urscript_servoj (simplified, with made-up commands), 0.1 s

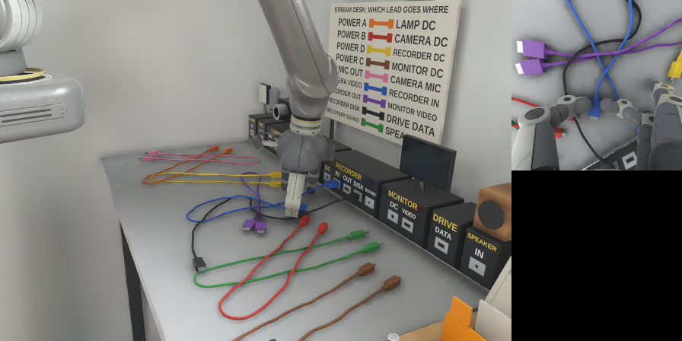R joints 42 51 14 104 -16 34 -72, 520 -224 873, 1 14 -99, 78 61 10, 14, tips 0 -21 158, 30 98 175, 0 16 160, -30 102 174. Torso joints 880. Base. Camera -112 -824 1267, 62 71 -34, 75 -66 0
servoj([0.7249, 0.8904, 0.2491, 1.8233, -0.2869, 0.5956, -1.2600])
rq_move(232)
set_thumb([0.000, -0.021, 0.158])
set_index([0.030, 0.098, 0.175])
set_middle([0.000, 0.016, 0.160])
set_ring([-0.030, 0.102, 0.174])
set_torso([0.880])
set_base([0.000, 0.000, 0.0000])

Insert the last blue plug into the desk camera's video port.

servoj([0.7259, 0.8535, 0.2502, 1.8341, -0.2780, 0.6256, -1.2781])
rq_move(254)
set_thumb([0.000, -0.011, 0.153])
set_index([0.030, 0.096, 0.176])
set_middle([0.000, 0.001, 0.152])
set_ring([-0.030, 0.101, 0.174])
set_torso([0.879])
set_base([0.000, 0.000, -0.0003])
